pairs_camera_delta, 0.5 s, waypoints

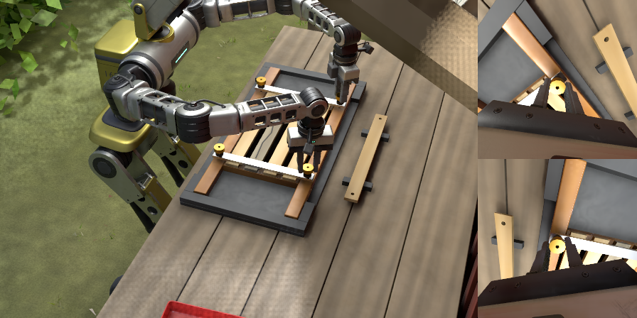R 180 22 1787, 1 75 66, -100 7 -6, 29. L 302 -189 2025, 1 75 66, 30 63 -72, 27. Base. Camera 2130, -1 -75 -66

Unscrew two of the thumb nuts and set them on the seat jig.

R: position x=+0 y=+0 z=+0 rotation rx=-0.7 ry=-43.6 rz=-38.3 grip=-29 | L: position x=+0 y=+0 z=+0 rotation rx=-0.7 ry=-44.4 rz=-39.1 grip=-27 | base forward=+0 left=+0 turn_left=+0.0
